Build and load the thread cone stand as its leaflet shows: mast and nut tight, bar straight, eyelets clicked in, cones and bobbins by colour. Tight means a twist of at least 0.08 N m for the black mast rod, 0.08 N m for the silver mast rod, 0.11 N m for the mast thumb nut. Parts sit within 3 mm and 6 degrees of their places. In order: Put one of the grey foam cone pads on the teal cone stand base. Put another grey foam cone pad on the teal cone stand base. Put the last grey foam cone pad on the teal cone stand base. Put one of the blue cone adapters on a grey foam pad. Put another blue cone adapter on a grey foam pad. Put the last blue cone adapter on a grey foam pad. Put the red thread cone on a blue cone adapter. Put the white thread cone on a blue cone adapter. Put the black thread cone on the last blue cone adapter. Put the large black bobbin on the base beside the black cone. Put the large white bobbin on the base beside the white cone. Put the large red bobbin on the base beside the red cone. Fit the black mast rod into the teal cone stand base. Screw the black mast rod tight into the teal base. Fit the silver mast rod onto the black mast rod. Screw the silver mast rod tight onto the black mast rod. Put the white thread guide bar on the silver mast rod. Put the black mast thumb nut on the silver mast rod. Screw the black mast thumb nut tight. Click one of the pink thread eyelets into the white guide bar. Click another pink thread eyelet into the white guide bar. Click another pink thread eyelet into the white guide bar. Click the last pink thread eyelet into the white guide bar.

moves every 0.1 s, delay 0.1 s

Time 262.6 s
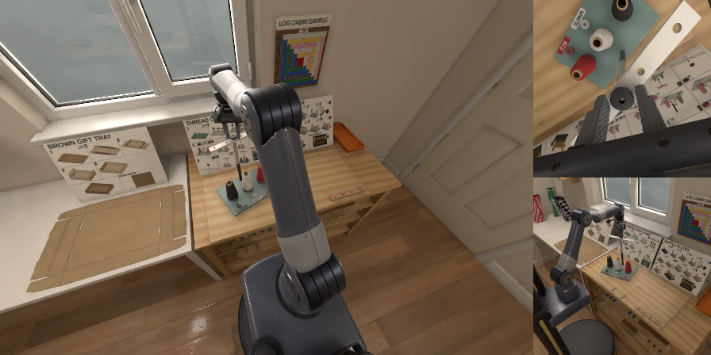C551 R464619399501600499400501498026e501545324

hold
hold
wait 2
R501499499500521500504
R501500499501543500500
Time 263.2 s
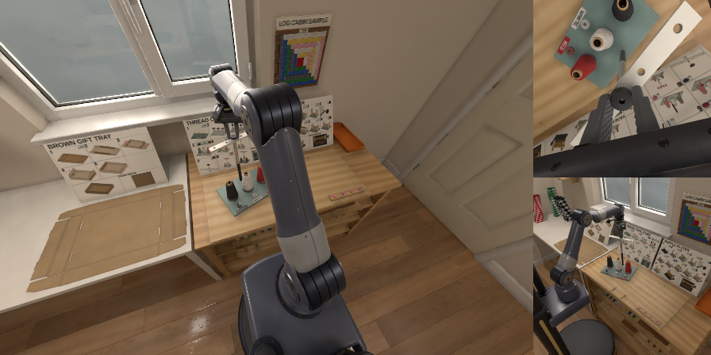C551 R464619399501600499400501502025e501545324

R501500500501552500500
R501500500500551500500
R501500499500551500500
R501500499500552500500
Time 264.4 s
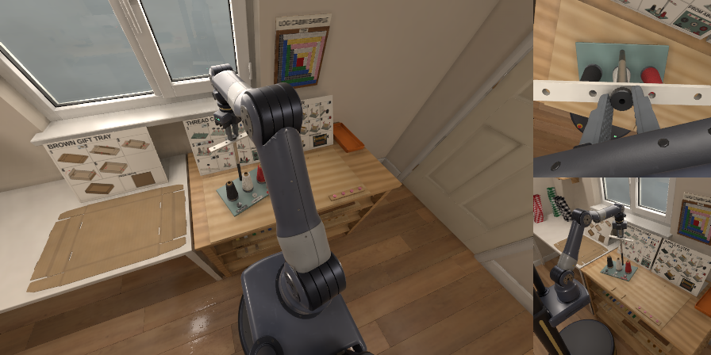C551 R464619399500600498571501570025e501545324

R501500499501552500500
R501500499500552499500
R501500500500552500500
R501500500500550500500
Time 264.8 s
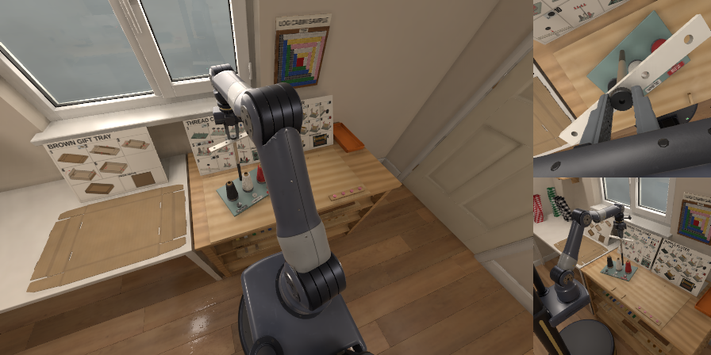C551 R464619399500600499600500499025e501545324

R501500499500537500500
R501500499500524500500
R501500499500519500500
R501499499500517500500
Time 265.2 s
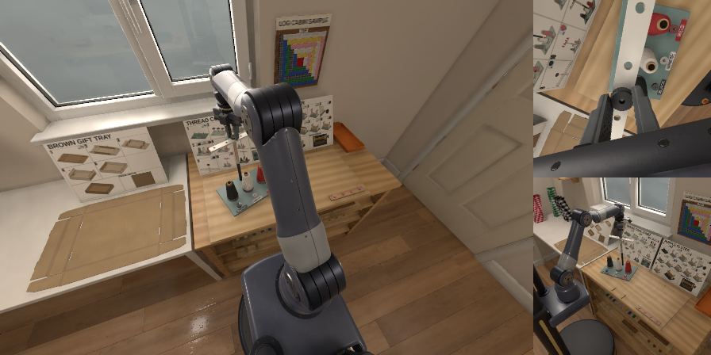C551 R464619399500600499587499451025e501545324

R501499499500517500500
R501499499500520500500
R501499499500531500500
R501499499500544500500
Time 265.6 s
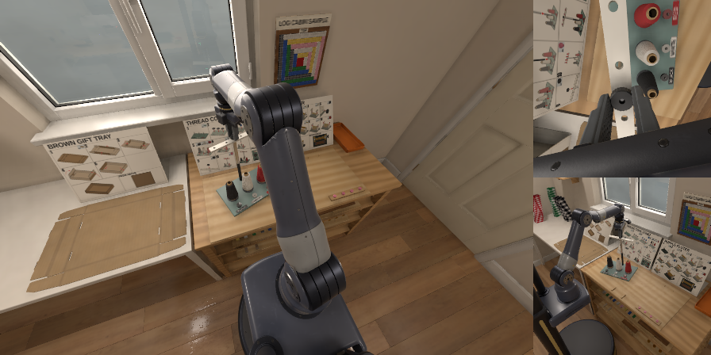C551 R464619399500600499568499427025e501545324

R501499499500551499500
R501499500500552499500
R501499499500552500500
R502499499500551500500
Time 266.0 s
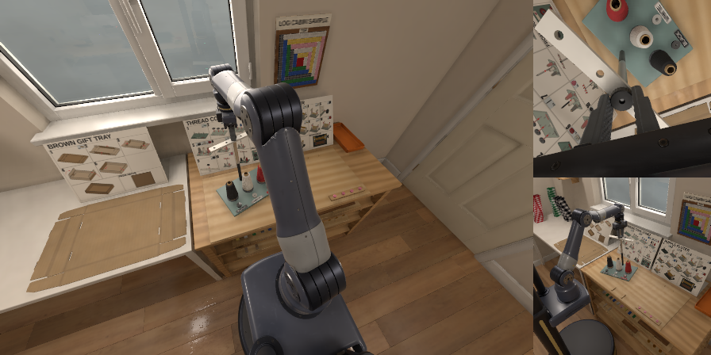C551 R464619399501600499499499400025e501545324

R501499499500552500500
R501499499500548500500
R501499499500530500500
R501499499500511500500
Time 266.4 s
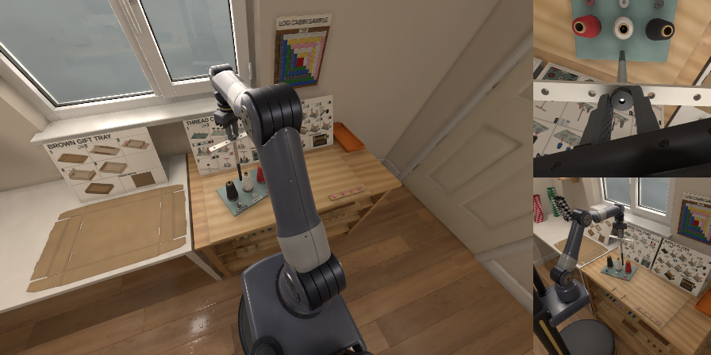C551 R464619399500600499434499425025e501545324

hold
hold
R501499499500500500510
R501499499500500500509
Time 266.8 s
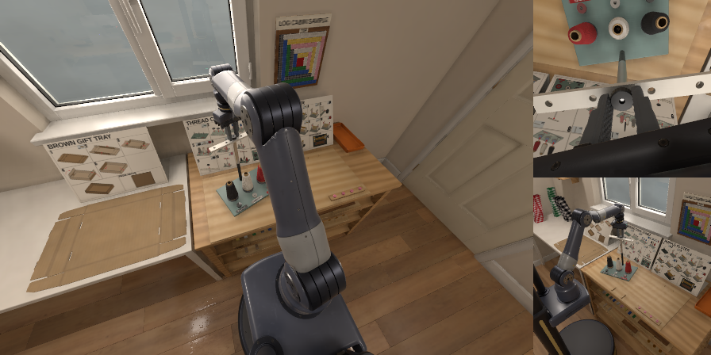C551 R464619399500600499431499428025e501545324

hold
hold
R501499499500496500500
R501499499500478500500
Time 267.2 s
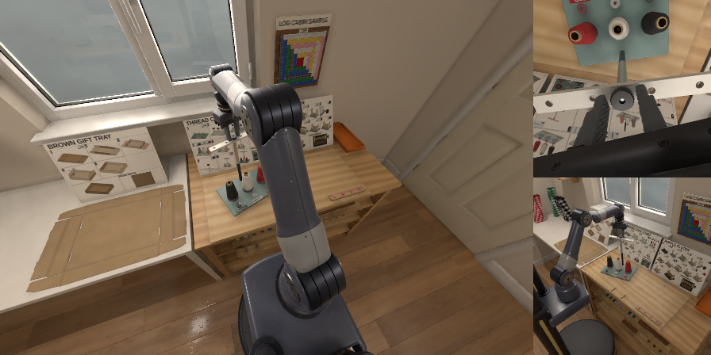C551 R464619399501600499430499428034e501545324

R501500499500458500500
R501500499500449500500
R501499500500448501500
R501499500500448501500
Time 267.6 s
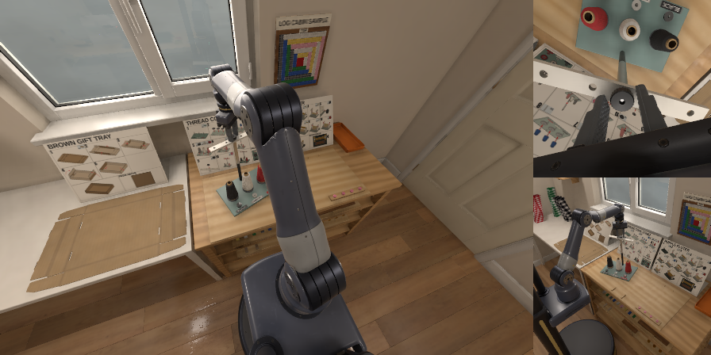C551 R464619399501600499486499401034e501545324

R501499499500447500500
R501499499500448500500
R501499499500447500500
R501499499500447500500
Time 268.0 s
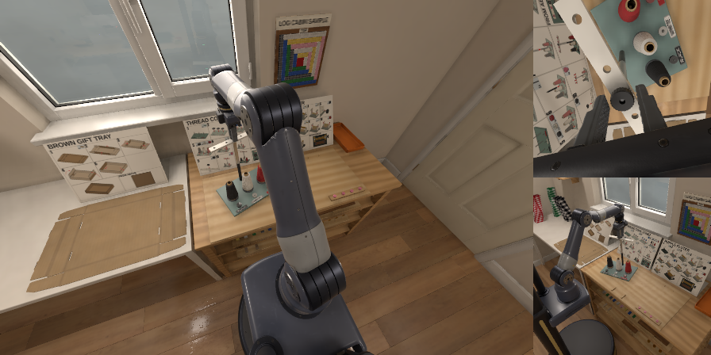C551 R464619399501600499553499415034e501545324

R501499499500448500500
R501499499500448500500
R501499499500448500500
R501499499500448500500
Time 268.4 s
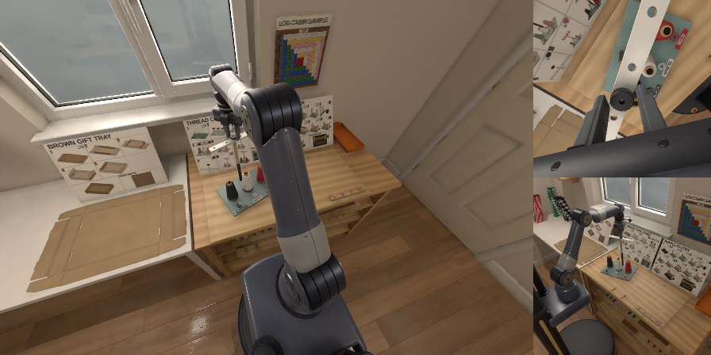C551 R464619399501600499598499479034e501545324

R501499499500447500500
R501499499500447500500
R501500499499447500500
R501500500499447500500
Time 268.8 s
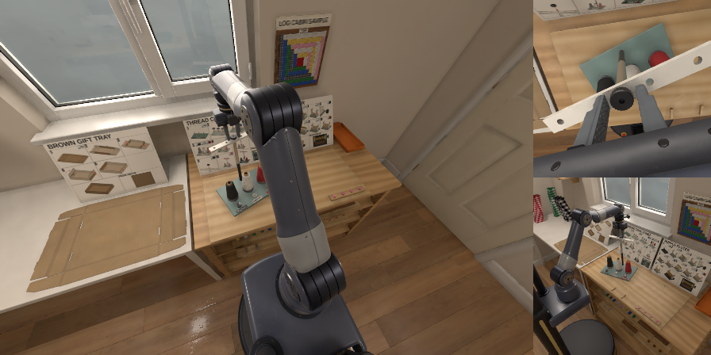C551 R464619399501600499584500555034e501545324

R501499500500448500500
R501499499500447500500
R501499498500447500500
R501499499500447501500
